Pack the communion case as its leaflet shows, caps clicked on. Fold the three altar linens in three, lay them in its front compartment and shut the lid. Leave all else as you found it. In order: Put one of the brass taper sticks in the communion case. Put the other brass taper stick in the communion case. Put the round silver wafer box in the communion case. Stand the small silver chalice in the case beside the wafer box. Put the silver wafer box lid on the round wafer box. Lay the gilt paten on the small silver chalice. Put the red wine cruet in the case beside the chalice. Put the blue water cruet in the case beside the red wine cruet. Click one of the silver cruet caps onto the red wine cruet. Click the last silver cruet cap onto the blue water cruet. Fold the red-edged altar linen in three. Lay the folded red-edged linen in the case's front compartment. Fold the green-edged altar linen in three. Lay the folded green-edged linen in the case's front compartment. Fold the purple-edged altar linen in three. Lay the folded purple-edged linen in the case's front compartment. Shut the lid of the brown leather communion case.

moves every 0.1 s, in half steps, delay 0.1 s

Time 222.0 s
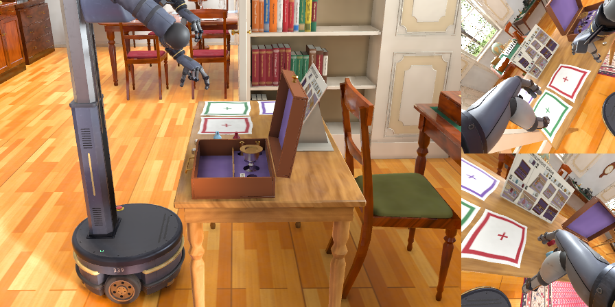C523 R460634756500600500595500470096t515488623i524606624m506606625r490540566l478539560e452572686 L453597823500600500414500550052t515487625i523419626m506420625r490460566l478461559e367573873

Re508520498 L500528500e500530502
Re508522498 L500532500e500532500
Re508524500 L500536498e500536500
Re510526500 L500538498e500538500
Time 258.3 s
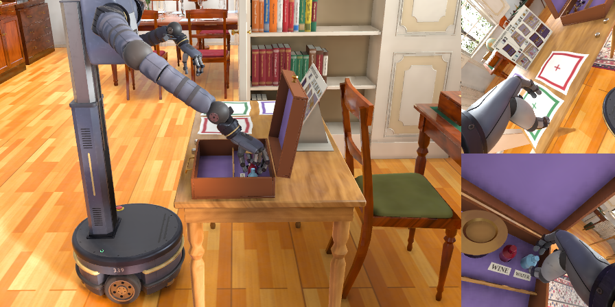C523 R516666606502600499599498484034t514522625i524571625m506572626r490541563l478539558e426576628 L453636823500600500414500550052t515487625i523419626m506420625r490460566l478461559e367611873

Rr500500502
Rr500500502l501500501
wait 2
R500494500
R500486500
R500472500500500502500
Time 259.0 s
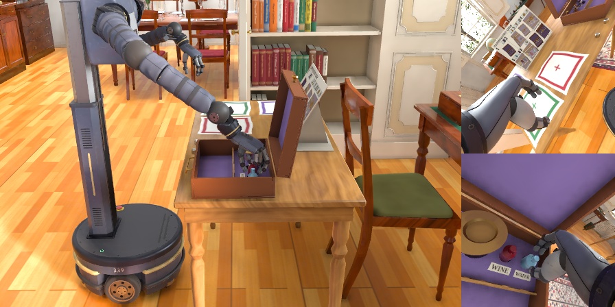C523 R516665606502600499599498484034t514522625i524571625m506572626r490541566l479539559e426575627 L453636823500600500414500550052t515487625i523419626m506420625r490460566l478461559e367611873

R498458500
R494448504500500502500e484460486
R486444508500500502500e474458482
R466454520e456460477
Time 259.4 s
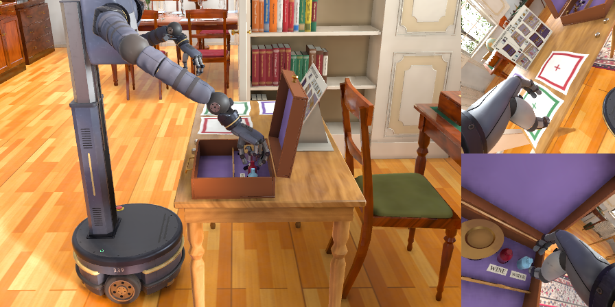C523 R515656607501600499599499484034t514522625i524571625m506572626r490541566l479539559e422567624 L453636823500600500414500550052t515487625i523419626m506420625r490460566l478461559e367611873

R444468533502500502500
R431480541
R425488545
R427490549
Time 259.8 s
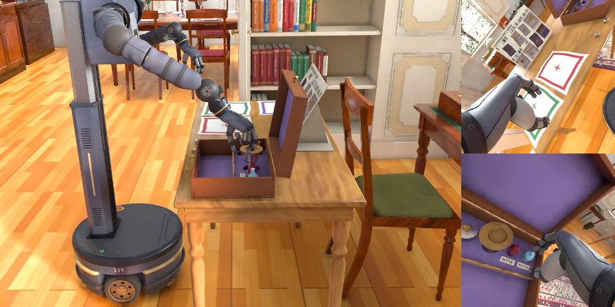C523 R502649614500600500599500483034t514522625i524571625m506572626r490541566l479539559e406562619 L453636823500600500414500550052t515487625i523419626m506420625r490460566l478461559e367611873

R429492551
R439494557
R449498565
R461502574
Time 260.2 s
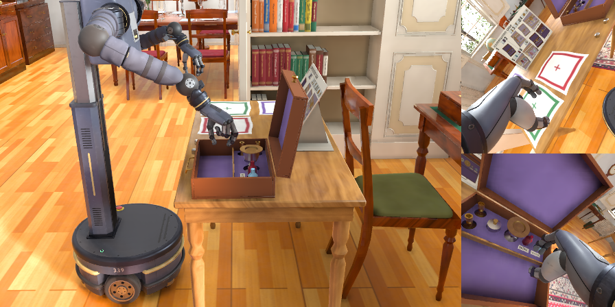C523 R488648626501600500599499483034t514522625i524571625m506572626r490541566l479539559e393562617 L453636823500600500414500550052t515487625i523419626m506420625r490460566l478461559e367611873

R469504582
R471504586
R473504586
R473506586
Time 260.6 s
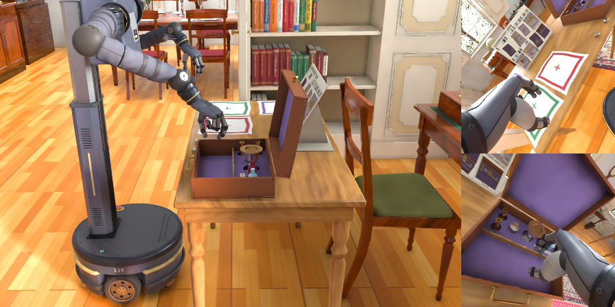C523 R481648644500600500599500484034t514522625i524571625m506572626r490541566l479539559e392563617 L453636823500600500414500550052t515487625i523419626m506420625r490460566l478461559e367611873

R473506586
R473506586
R475504584
R473504584
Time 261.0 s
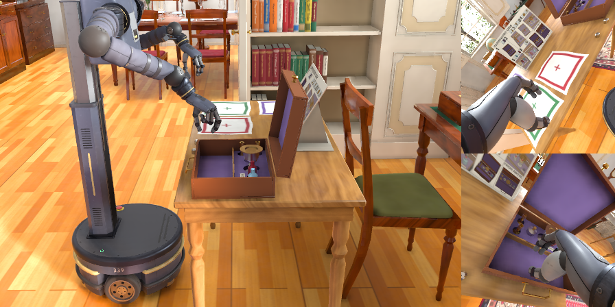C523 R475649663500600500599500484034t514522625i524571625m506572626r490541566l479539559e400564617 L453636823500600500414500550052t515487625i523419626m506420625r490460566l478461559e367611873

R473506586
R473506586e572510517
R475506586e580516525
R477506584e580526531
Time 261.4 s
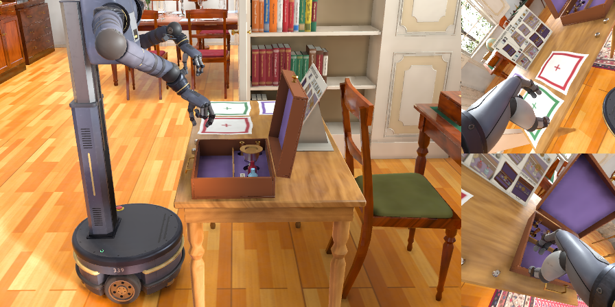C523 R469650682500600500599500484034t514522625i524571625m506572626r490541566l479539559e415567621 L453636823500600500414500550052t515487625i523419626m506420625r490460566l478461559e367611873

R475514584e582534537
R479524578e585540549
R485536574e581548557
R489550570e573556563
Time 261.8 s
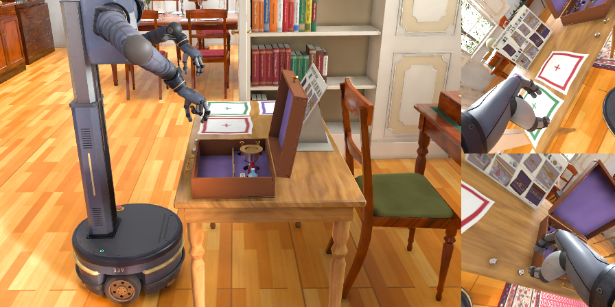C523 R464654700500600500599500484034t514522625i524571625m506572626r490541566l479539559e433576631 L453636823500600500414500550052t515487625i523419626m506420625r490460566l478461559e367611873

R493558564
R495560554
R495556542
R496550522e514534534
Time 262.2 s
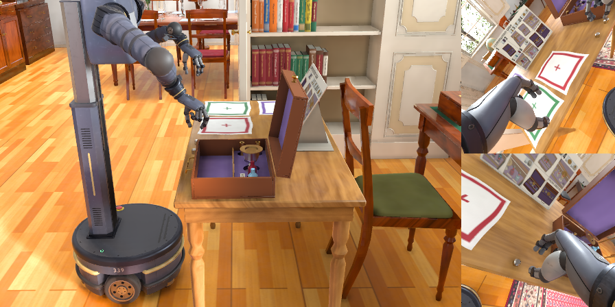C523 R463667713500600500599500484034t514522625i524571625m506572626r490541566l479539559e443588644 L453636823500600500414500550052t515487625i523419626m506420625r490460566l478461559e367611873

R498544508e506522520
R500532500
R500520498
R500508500
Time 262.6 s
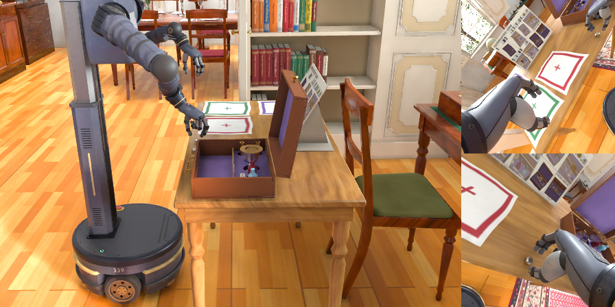C523 R463675715500600500599500484034t514522625i524571625m506572626r490541566l479539559e443592647 L453636823500600500414500550052t515487625i523419626m506420625r490460566l478461559e367611873

hold
hold
hold
R500502500
R500508500
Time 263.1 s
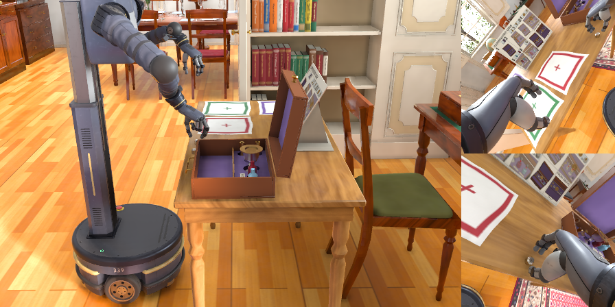C523 R463676715500600500599500484034t514522625i524571625m506572626r490541566l479539559e443592647 L453636823500600500414500550052t515487625i523419626m506420625r490460566l478461559e367611873

R498514500
R498520500
R500522500
R500522500
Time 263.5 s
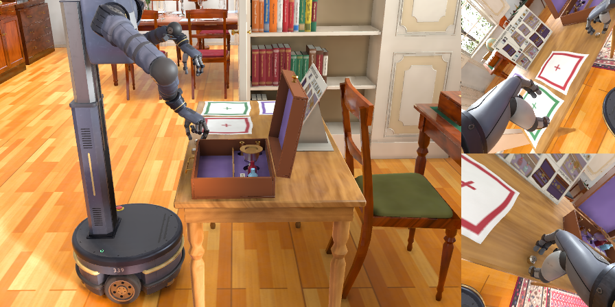C523 R462680715500600500599500484034t514522625i524571625m506572626r490541566l479539559e443595648 L453636823500600500414500550052t515487625i523419626m506420625r490460566l478461559e367611873

R498516500
R500510500
hold
hold
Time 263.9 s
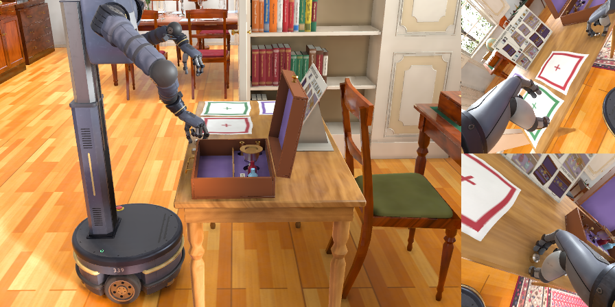C523 R462683715500600500599500484034t514522625i524571625m506572626r490541566l479539559e442596648 L453636823500600500414500550052t515487625i523419626m506420625r490460566l478461559e367611873

hold
Rt501506500i500496501m501494500
hold
Rt500506500i500495500m500494500
Rt500505500i500493500m500494500
Rt500505500i500493500m500494500
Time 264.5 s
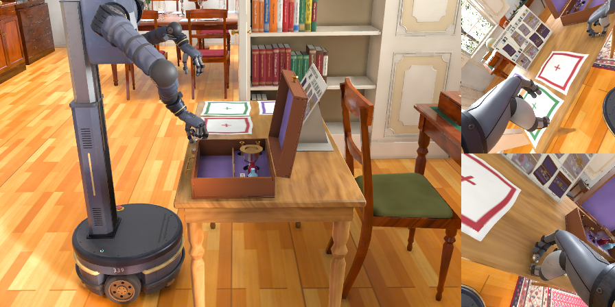C523 R462683715500600500599500484022t515528625i524566626m506565626r490541566l479539559e442596648 L453636823500600500414500550052t515487625i523419626m506420625r490460566l478461559e367611873

Rt500505500i500494500m500494500
Rt500500499i500495499m500494499
Rt500506498i499496498m500497498
Rt501516495i498493498m499495497r500500498l500500498
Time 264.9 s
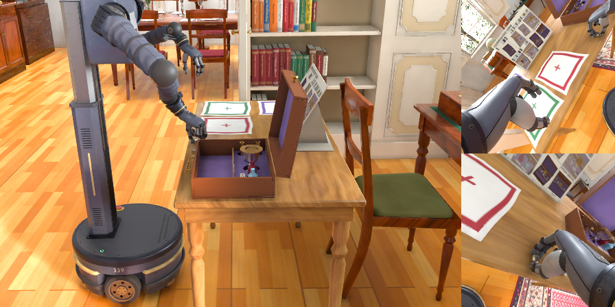C523 R462683715500600500599500484015t515529625i524560626m507559626r490541566l479539559e442596648 L453636823500600500414500550052t515487625i523419626m506420625r490460566l478461559e367611873

Rt503525492i498491497m499492496r500500497
Rt503524491i498489496m499490495r500500497l501500497
Rt503522492i498487495m500489495r500500497
Rr500500497l501500497
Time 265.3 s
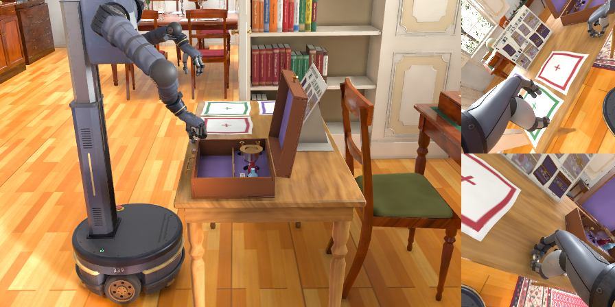C523 R462683715500600500599500484010t515534624i524561626m506559625r490540563l479539557e442596648 L453636823500600500414500550052t515487625i523419626m506420625r490460566l478461559e367611873

Rt502520492r500500497
Rr500500497l500500498
Rr500501497l500500498
hold
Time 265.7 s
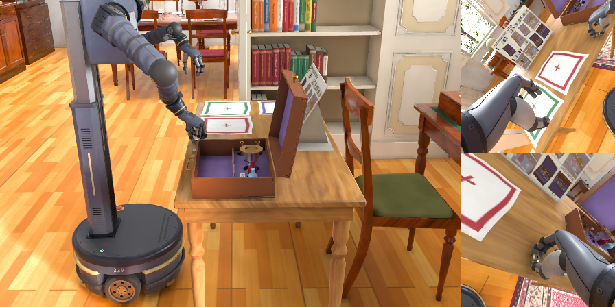C523 R462683715500600500599500484011t516534624i525560625m507559625r490540559l479539554e442596648 L453636823500600500414500550052t515487625i523419626m506420625r490460566l478461559e367611873

hold
R500494500r499501498l500501499
R500486500e506490500
R500474500e508484496
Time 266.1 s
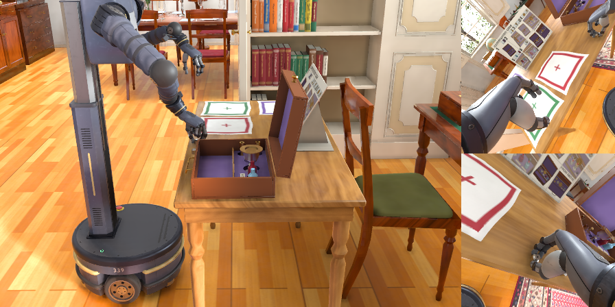C523 R462682715500600500599500484011t516534624i525560625m507559625r490542557l479540552e443595648 L453636823500600500414500550052t515487625i523419626m506420625r490460566l478461559e367611873

R500462500r500502499l500501499e504480492
R500448500e502474486
R502436496e500468482
R502434484e492462472
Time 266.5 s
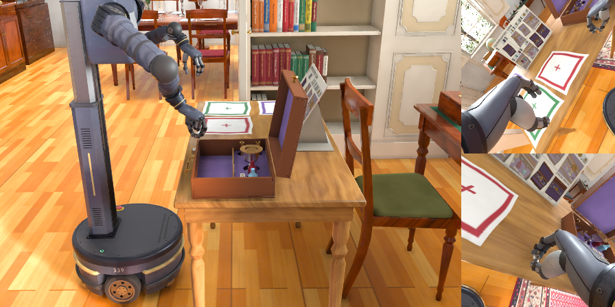C523 R462672715500600500599500484011t516534624i525560625m507559625r490543556l478541551e443589645 L453636823500600500414500550052t515487625i523419626m506420625r490460566l478461559e367611873

R506438468e482454462
R509448450e465448448
R511458436e449446441
R513462428e435448441
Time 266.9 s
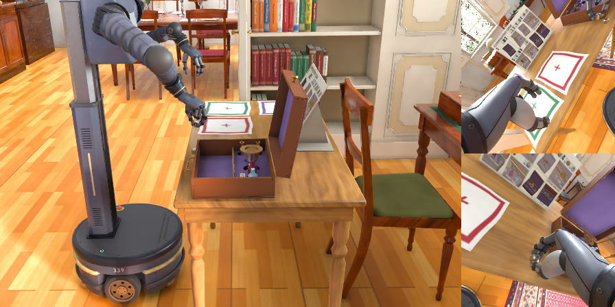C523 R464660707500600500599500484011t516534624i525560625m507559625r490543556l478541551e436578634 L453636823500600500414500550052t515487625i523419626m506420625r490460566l478461559e367611873

R515466426e427452445
R519474426e425456451
R523482426500500498500
R527492424
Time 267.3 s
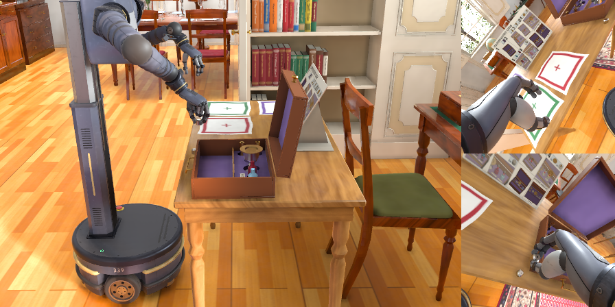C523 R468653690500600500599500484011t516534624i525560625m507559625r490543556l478541551e420569623 L453636823500600500414500550052t515487625i523419626m506420625r490460566l478461559e367611873

R529498422500500498500
R529500420500500496500
R529500422
R529498422500500496500t501520493i497487495l500501500
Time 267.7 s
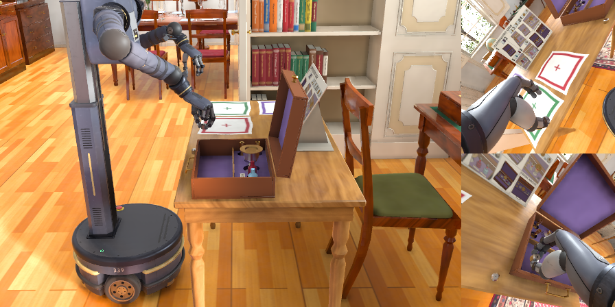C523 R474653673502600500599498484011t516534624i525560625m507559625r490543556l478541551e406565619 L453636823500600500414500550052t515487625i523419626m506420625r490460566l478461559e367611873

R531498422
R529500422
R529500422502502496500
R529498422
